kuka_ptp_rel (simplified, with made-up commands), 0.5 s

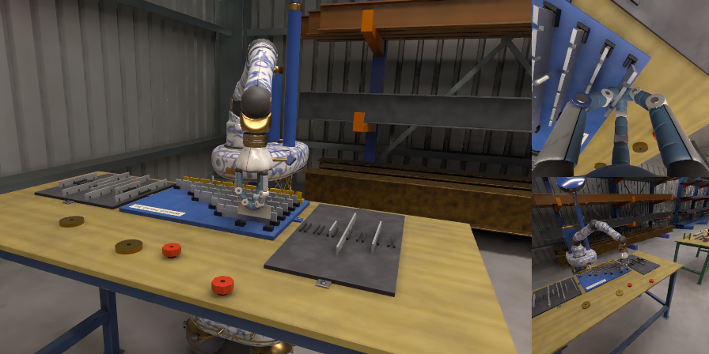R joints -37 56 -17 66 16 60 19, 582 278 926, 0 -1 -100, 100 0 0, 0, tips 0 -11 146, 6 4 145, -4 4 146. Torso joints 589. Base. Camera 1382 629 1207, -90 -36 -23, -38 93 3

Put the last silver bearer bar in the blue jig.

PTP_REL {A1 -0.02, A2 0.96, A3 0.24, A4 -0.25, A5 0.07, A6 -0.73, A7 0.17}
GRIP(28.8)
